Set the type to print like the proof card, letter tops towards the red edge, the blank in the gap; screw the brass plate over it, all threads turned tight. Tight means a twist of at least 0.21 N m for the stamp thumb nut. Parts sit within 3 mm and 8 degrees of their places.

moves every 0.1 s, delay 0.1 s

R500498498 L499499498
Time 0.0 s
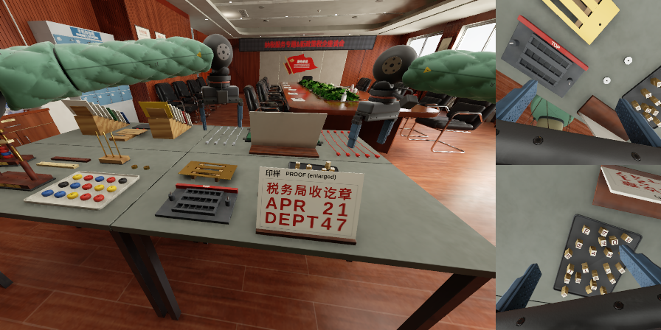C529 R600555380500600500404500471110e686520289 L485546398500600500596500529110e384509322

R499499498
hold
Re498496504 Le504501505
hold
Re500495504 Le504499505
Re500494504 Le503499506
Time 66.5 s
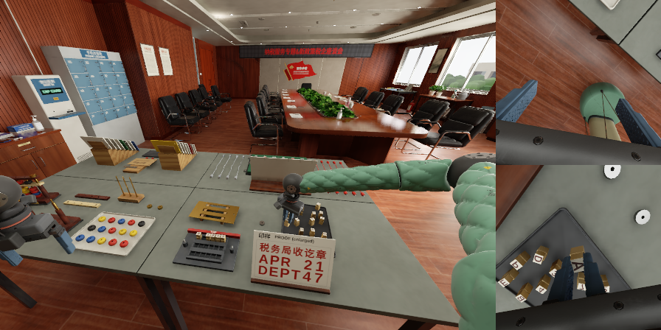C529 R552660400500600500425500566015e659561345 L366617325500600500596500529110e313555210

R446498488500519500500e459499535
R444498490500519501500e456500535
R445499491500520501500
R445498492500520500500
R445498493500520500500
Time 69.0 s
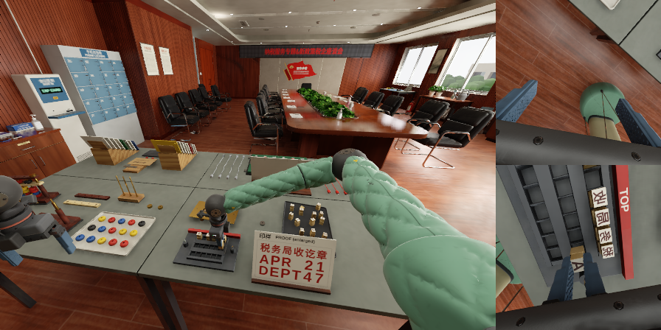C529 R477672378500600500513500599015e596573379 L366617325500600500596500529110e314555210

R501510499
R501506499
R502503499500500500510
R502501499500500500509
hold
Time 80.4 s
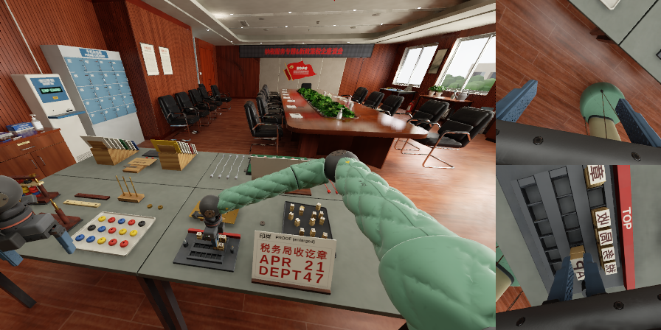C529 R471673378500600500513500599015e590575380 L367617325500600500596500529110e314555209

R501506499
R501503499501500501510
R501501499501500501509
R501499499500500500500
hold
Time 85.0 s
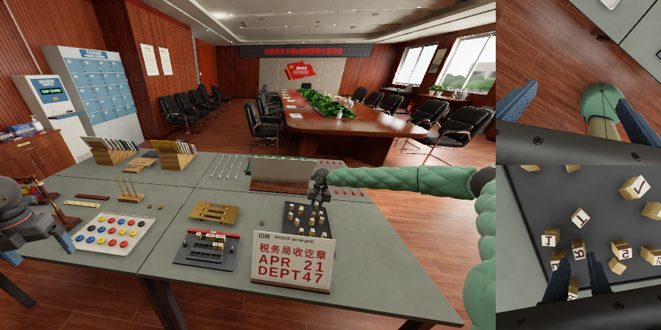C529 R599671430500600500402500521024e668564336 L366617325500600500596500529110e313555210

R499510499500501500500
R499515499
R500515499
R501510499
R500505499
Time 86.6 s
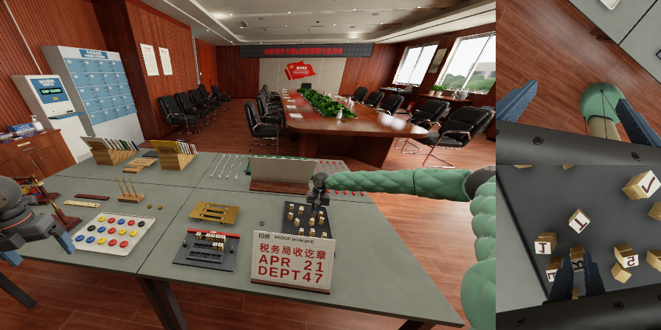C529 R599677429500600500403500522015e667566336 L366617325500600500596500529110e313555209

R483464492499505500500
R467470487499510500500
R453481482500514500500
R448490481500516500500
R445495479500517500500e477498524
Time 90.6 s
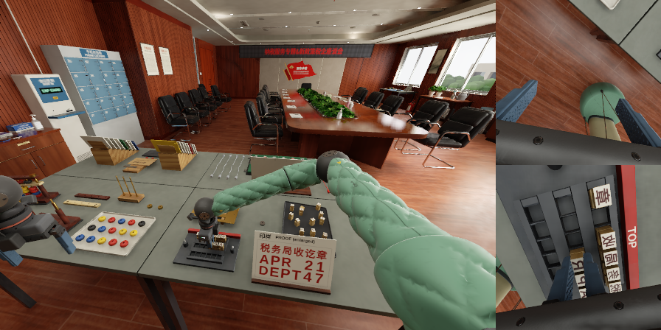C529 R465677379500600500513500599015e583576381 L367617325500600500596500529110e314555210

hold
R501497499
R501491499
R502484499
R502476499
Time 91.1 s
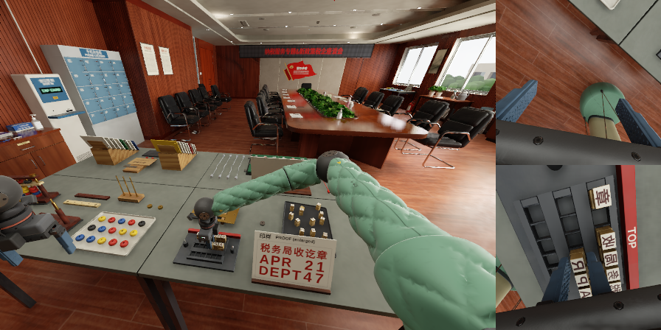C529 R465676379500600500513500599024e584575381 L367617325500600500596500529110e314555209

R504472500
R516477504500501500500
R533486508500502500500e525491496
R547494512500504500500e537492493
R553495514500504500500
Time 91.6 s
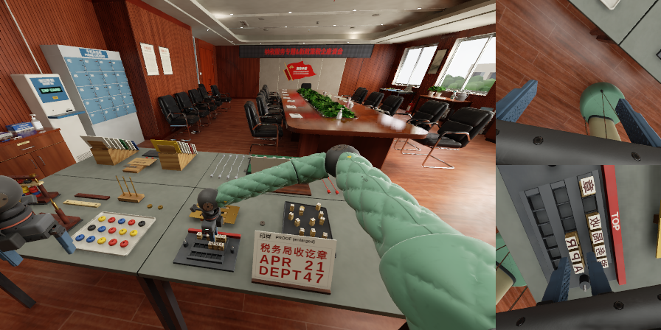C529 R472666381500600500515500599024e592569381 L367617325500600500596499529110e315555210

R555497515500504500500
R554498514500504500500
R554500514500504500500
R554499514500504500500e539498483
R555499515500504500500e540496481
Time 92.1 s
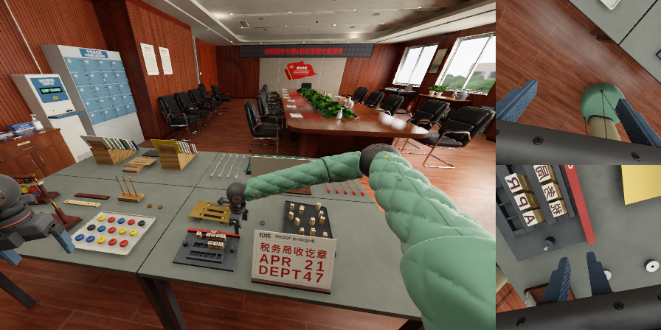C529 R499664389499600500522500598024e617566373 L366616325500600500596500529110e314555209

R555499515500504500500e538498480
R554500514500504499500e536498480
R554499515500504499500
R554497515500504500500
R555499514500504500500
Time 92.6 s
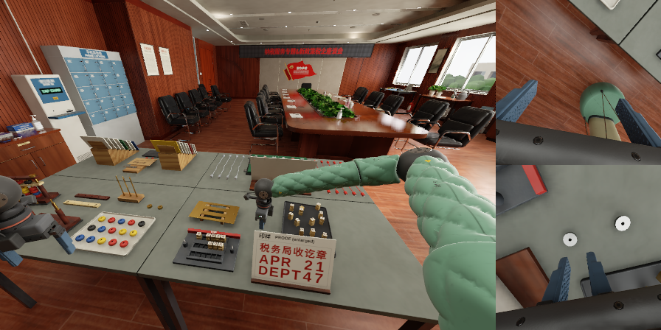C529 R524665396500600500528500596024e640564361 L366617325500600500596500529110e313555209

R554499514500504500500e528499478
R553499514500504500500e525497479
R554499514500504500500e526499477
R553500514500504500500e523502478
R554499515500504500500e522500478
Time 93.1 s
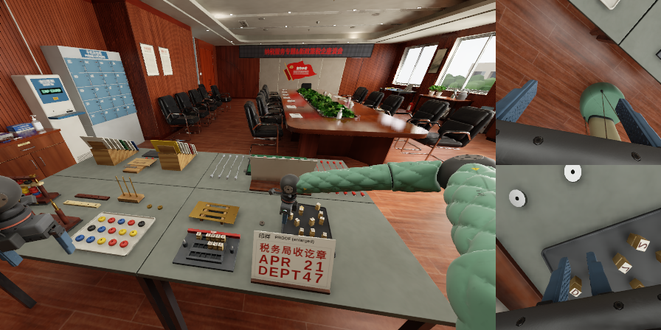C529 R552665404500600500535500594024e658564346 L366617325500600500596500529110e313555209

R553498515500504500500e519498480
R555499514500504499500
R553499514500504499500
R553501514500504500500
R553503514501504500500
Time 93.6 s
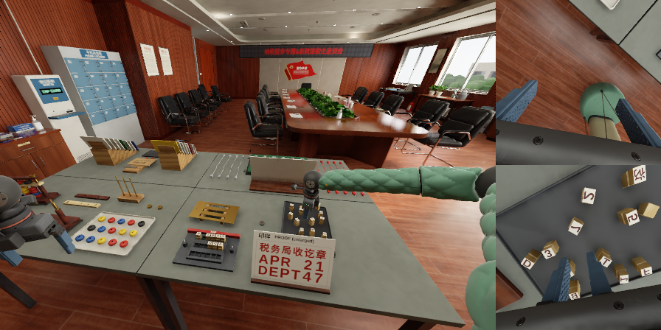C529 R583665414500600500543500590024e670563333 L366617325500600500596500529110e313555210

R548506512501503500500e507500491
R542509511500503499500
R526509507
R512510502500501500500
R504505500
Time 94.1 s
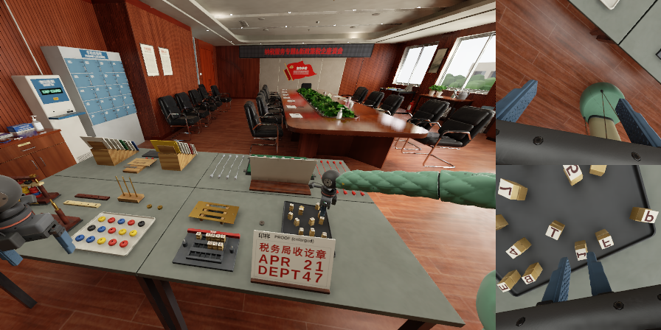C529 R604668420500600500548500588024e675564326 L365616325500600500596500529110e313555210

hold
hold
hold
hold
R499499499
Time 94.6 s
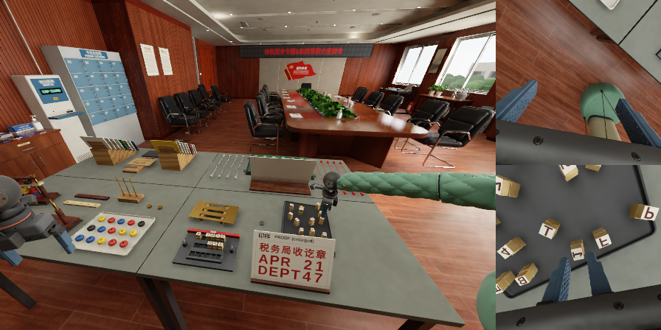C529 R607671420500600500548500588024e675564326 L366616325500600500596500529110e313555210

R498499499
R498498499
hold
hold
hold
R500505498
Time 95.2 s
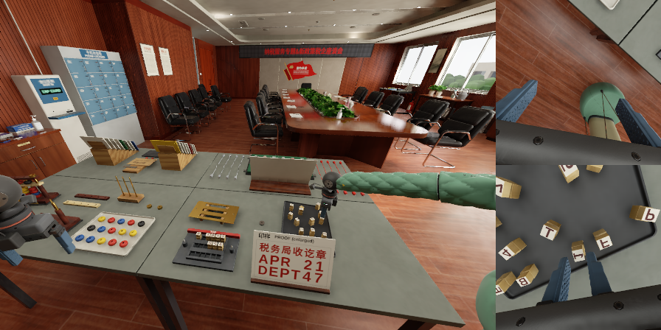C529 R606671420500600500548500588024e675564326 L366616325500600500596500529110e313555210

R501512498
R501516498
R500515499
R500510499
R500504499
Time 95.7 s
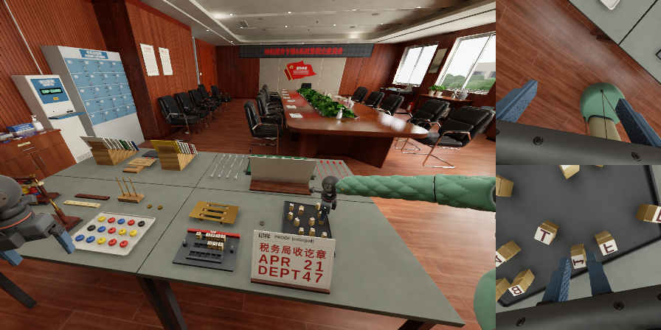C529 R606677420500600500548500588024e674566328 L366616325500600500596500529110e313555210

R499500499
hold
R499498499500500500476
hold
hold
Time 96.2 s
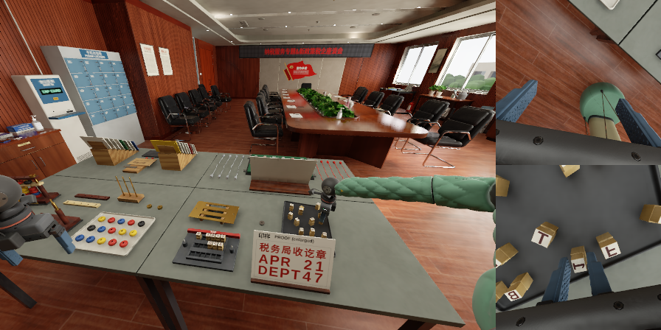C529 R606679420500600500548500588024e673567328 L366616325500600500596500529110e313555210

hold
R500497499
R500491499
R500482499
R500471499
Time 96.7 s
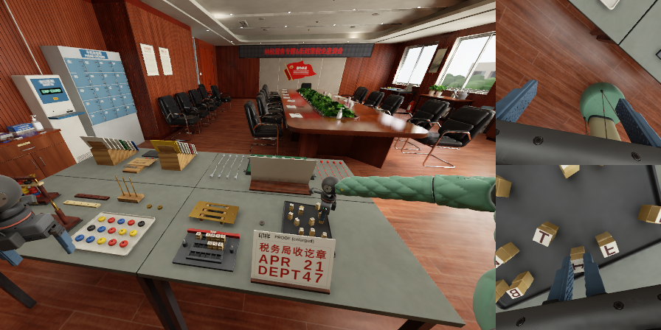C529 R606677420500600500548500588015e674566328 L366616325500600500596500529110e313555210

R498464498
R484464495500499500500e499491502
R466471491500497500500e492492512
R453481488500496499500e486494520
R446489487500496499500e481497526
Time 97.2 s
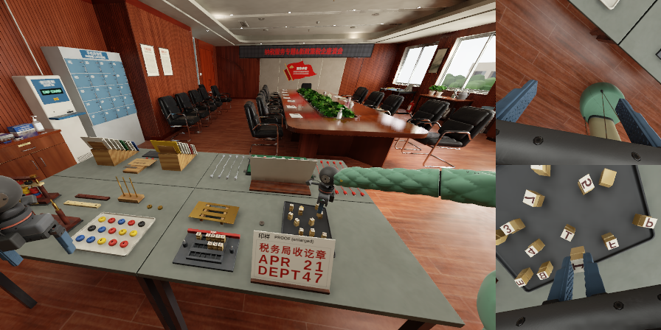C529 R597661418500600500546500589015e675563326 L365617326500600500596500529110e312555210

R444494486500497500500
R444496486500497501500
R445498485500496501500
R444498485500496500500e469500534
R445499485500496500500e467500534
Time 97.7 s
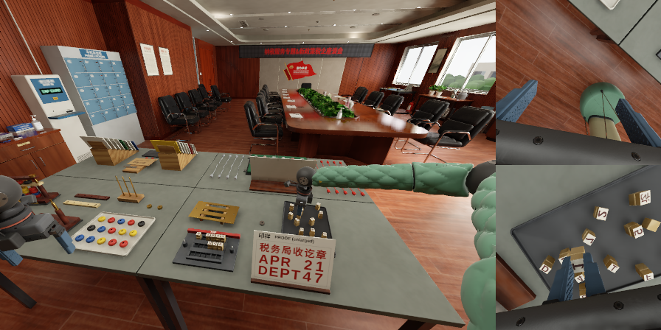C529 R568659411500600500540500592015e666562338 L366617325500600500596500529110e313555210

R444498486500496500500e464500535
R444500486500496501500e464501533
R444498486500497501500
R445498486500497500500
R445499485500496500500
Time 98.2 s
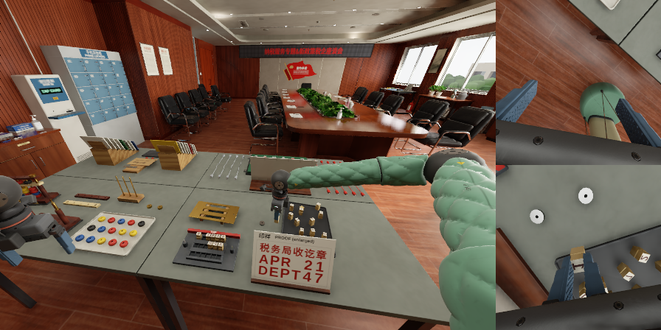C529 R539659404500600500534500594015e650562353 L366617325500600500596500529110e313555210

R446499486500496500500e456504530
R446498486500497501500e453503529
R445498486500496501500e451502528
R446499486500496501500e450503526
R445498487500496500500e448505524 Le500497507
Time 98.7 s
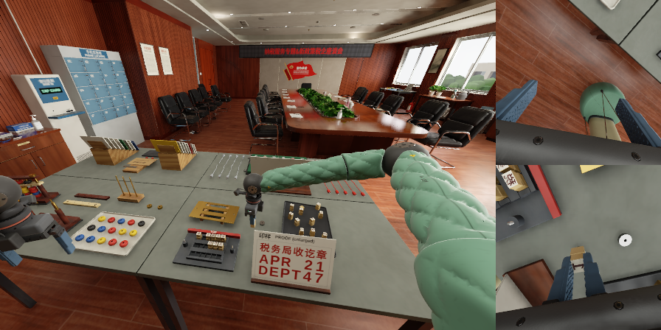C529 R510659396500600500527500596015e629562367 L366617325500600500596500529110e313555209

R445499486500497500500e448508522
R446498486500497501500e446505520
R446500485500496501500
R446498487501496500500
R445498487501496500500
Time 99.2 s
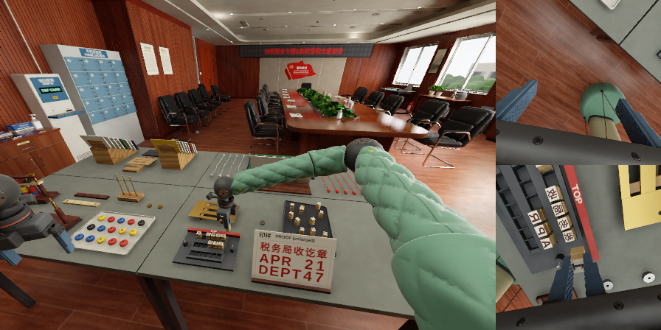C529 R481658389500600500521500598015e604563378 L366616325500600500596500529110e314555209

R446500486500496501500
R448502486500497501500e443508508
R452503488500497501500
R458506489500497500500
R472509492
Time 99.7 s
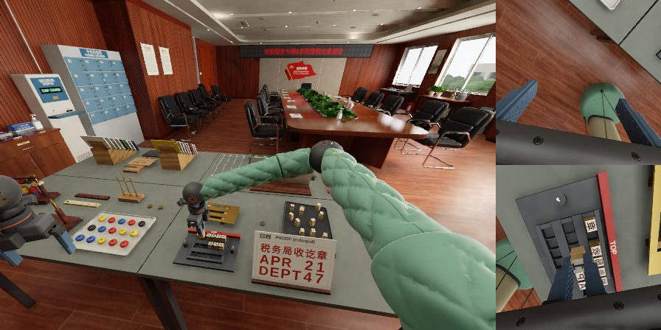C529 R453661383500600500514500599015e576567383 L367617325500600500596500529110e314555209

R486508496501499501500
R496505499
hold
R502498499500500500500
hold
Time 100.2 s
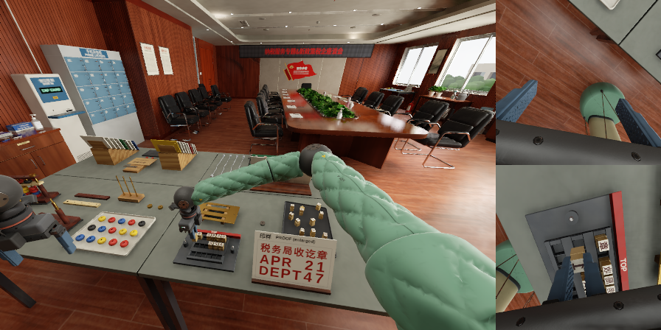C529 R447665381500600500513500599015e568570383 L367617325500600500596500529110e314555210

R501500499
R500510500
R500520500
R501522499
R502517499
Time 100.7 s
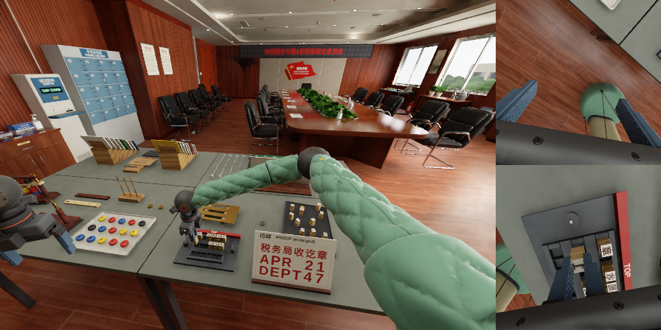C529 R447669381500600500513500599015e567573383 L367617325500600500596500529110e314555210

R502513500
R501510499
R500507499
R500504499500500500510
R500501499500500500509
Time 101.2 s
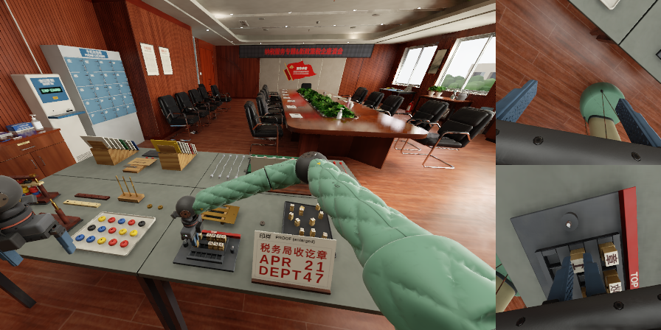C529 R447677381500600500513500599015e566577382 L367617325500600500596500529110e314555210

hold
R501499499500500501500
R502496500
R502490500
R501483499
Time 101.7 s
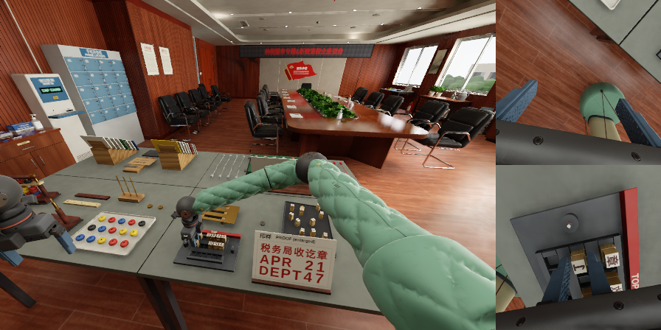C529 R447677381500600500513500599024e566577382 L367617325500600500596500529110e315555210

R501476499
R504473500e501488501
R517478507500501500500e512486501
R532485515500502500500e524490500
R544493521500502500500
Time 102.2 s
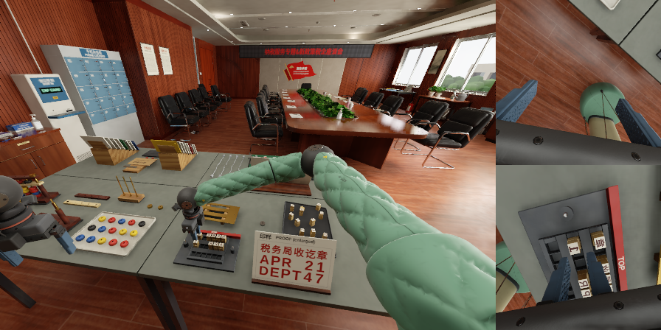C529 R451666383500600500514500599024e570570383 L367617325500600500596499529110e315554210

R551495525500502500500
R553498525500503500500
R552498525500503500500
R552498525500503500500e538497492
R551499524500502500500
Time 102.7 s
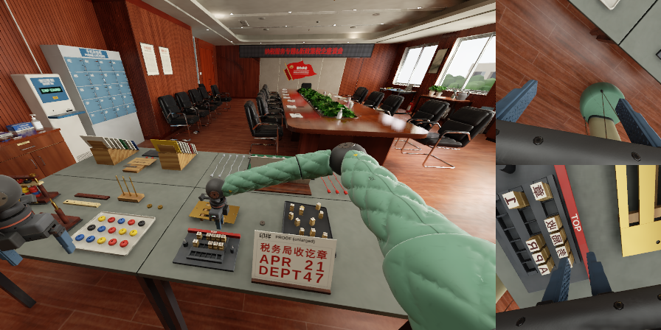C529 R476664397500600500519500598024e593568380 L367616325500600500596500529110e314555209

R552499525500502500500
R553499525500503500500
R553498525500503500500
R552499525500503500500e530500488
R551499525e525499489
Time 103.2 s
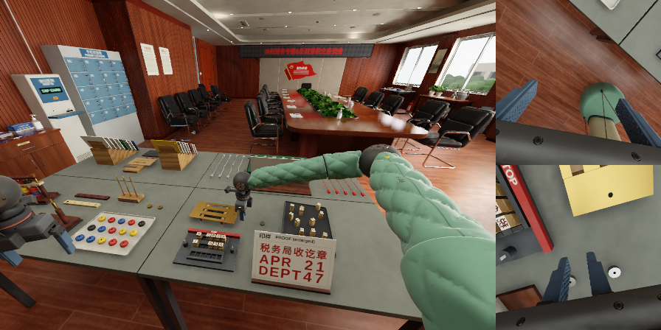C529 R503664410499600500523500597024e616567373 L366617325500600500596500529110e314555209

R552499525500503499500e526497488
R552499525
R552499525500503500500
R552497525500503500500
R553499524500503500500e521501487
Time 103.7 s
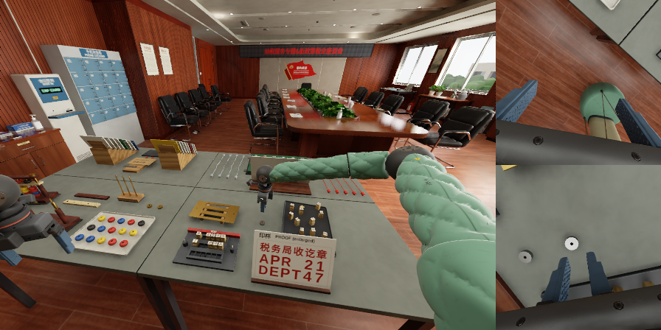C529 R530664424500600500528500596024e632565365 L366616325500600500596500529110e314555209

R552499525501502500500e517501489
R553499526501502500500e515501490
R551502525500503500500e511503492
R552502525500503500500 Le500500508
R547505523500502500500
